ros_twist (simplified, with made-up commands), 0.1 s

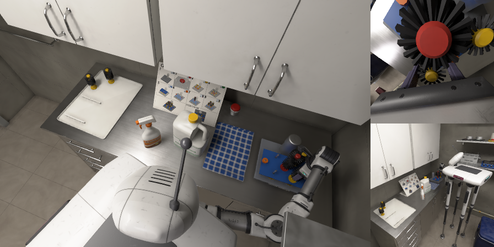R 733 -382 130, 0 1 -100, 97 -26 0, 62. Base. Camera 114 -97 1124, 45 29 -85, 58 -81 3

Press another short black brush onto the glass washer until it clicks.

twist: {linear: {x: 0.000, y: 0.000, z: 0.130}, angular: {x: 0.00, y: 0.00, z: 0.00}}
gripper: {position: 0.062}
cmd_vel: {linear: {x: 0.000, y: 0.000}, angular: {z: 0.00}}
